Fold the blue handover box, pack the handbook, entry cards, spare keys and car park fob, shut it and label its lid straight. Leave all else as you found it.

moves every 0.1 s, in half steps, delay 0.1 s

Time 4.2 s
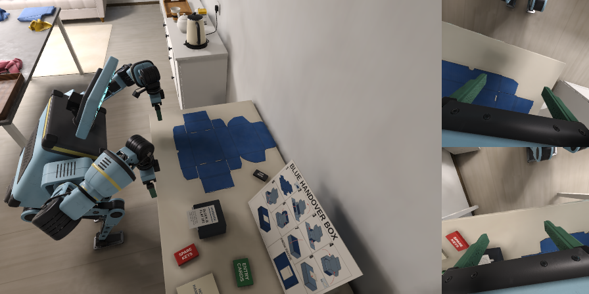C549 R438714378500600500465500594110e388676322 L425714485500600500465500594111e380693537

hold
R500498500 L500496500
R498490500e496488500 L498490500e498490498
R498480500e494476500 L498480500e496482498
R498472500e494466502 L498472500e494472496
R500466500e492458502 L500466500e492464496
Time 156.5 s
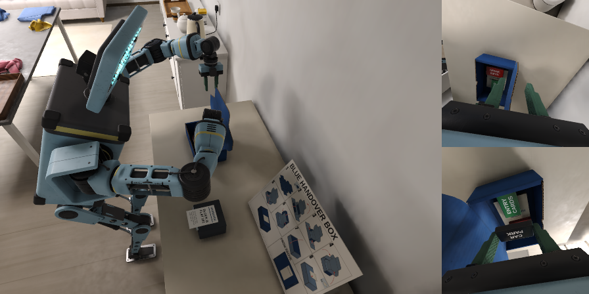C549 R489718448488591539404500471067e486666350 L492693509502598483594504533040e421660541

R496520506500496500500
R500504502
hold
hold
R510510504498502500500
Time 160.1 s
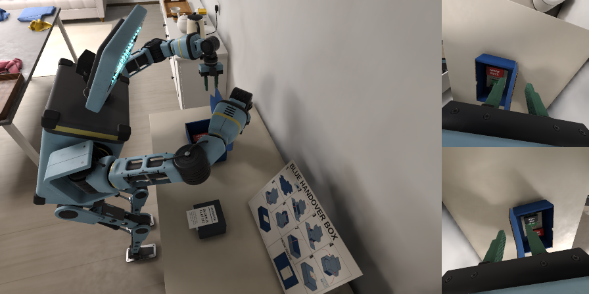C549 R517692430490598516405495468039e485650355 L492693509502598483594504533040e421659541

R506498500
hold
hold
L502500500
R506500498500502500500 L508500500 B498500501
R512500495 L516500497 B495499504
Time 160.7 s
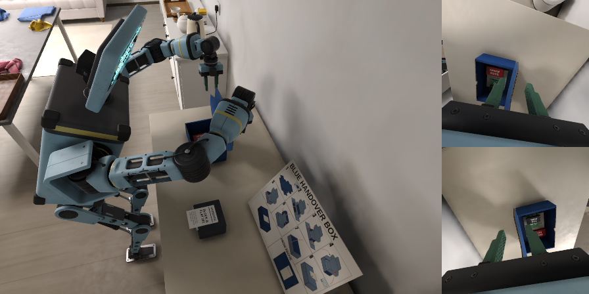C549 R519691430491598515405496468039e485649356 L492693509502598482594504533040e421659541

R516500493500502500500 L522498493500502500500 B491499506
R520500489500504500500 L530498491500504500500 B488499508
R524500487 L534500493500504500500 B487499509
R524500489500504500500 L534500493500504500500 B488499509
R522500492 L532500493 B489499508
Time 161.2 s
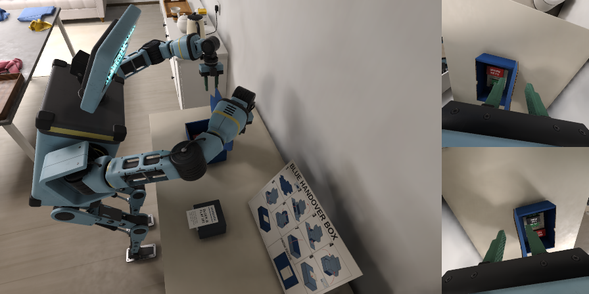C549 R519692430490598515405496468039e481650358 L492693508501598482594504533040e419659536

R518500494500502498500 L526500496502502498500 B491499506
R510500496 L514500498 B494499504
R506500498500502500500 L506500498
hold
hold
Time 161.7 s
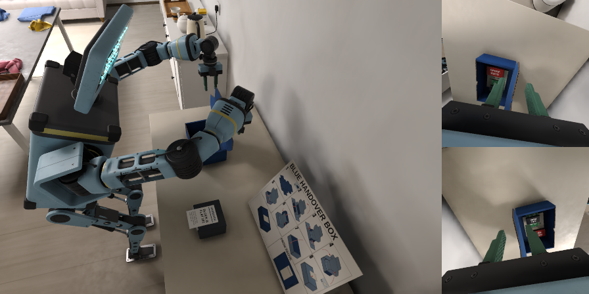C549 R518691430491598516405496468039e479650360 L492692508502599483594504533040e417658531

hold
hold
hold
hold
R500502500 L500502500
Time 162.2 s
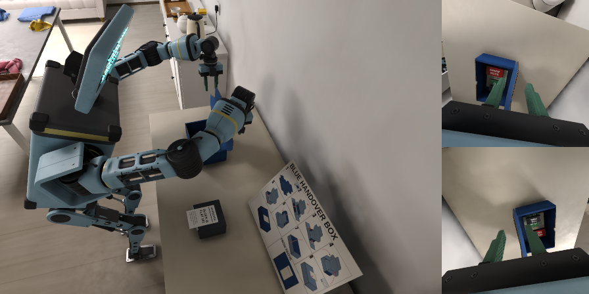C549 R519691430491598515405496468039e479650360 L492693508502599483594503533040e417658531

R498508502 L500508498
R498518502 L500518496
R496534504 L500532496
R494544506 L500544494
R494544508500498500500 L500544494498502500500
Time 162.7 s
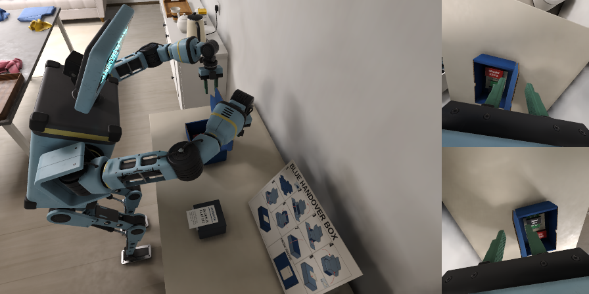C549 R518697431491598515405496469039e479652360 L492698508502599483594504533040e417660531

R496536506500498500460 L500536494498502500460
R496524504 L500524496
R498512502 L500512496
R498504500500504500500 L500504498500498500500
R496502500500508500500 L498502498500492500500
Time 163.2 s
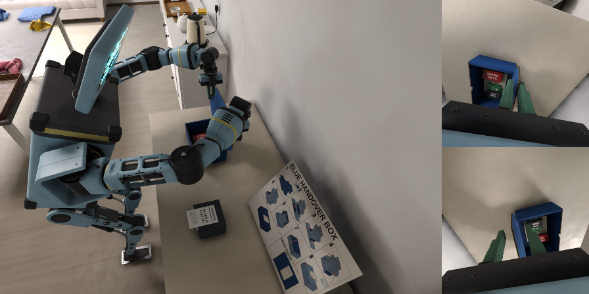C549 R517704432491598515405496468039e480657359 L492705506502598482595504532004e417665532

R492500498500520500500 L492500496500478500500
R486500498498534498500e498488476 L486500492502466502500
R480498498498548498500e498482474 L482500488502452502500e480496518
R476498500500558500500e498484474 L480500486502442500500e478494520
R474498504500562498500 L480500482502438500500e480494518
